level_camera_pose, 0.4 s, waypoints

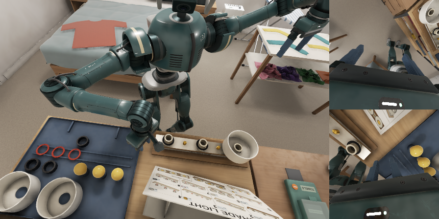R -41 568 242, 0 100 0, -60 0 -80, 30. L 531 335 562, 0 100 0, -89 0 -46, 110. Base. Camera 736, 5 81 58, 100 -7 0
R490642311500600500440500420030 L633584390500600500411500454110 B500500500

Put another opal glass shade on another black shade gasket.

R457642295500600500427500432030
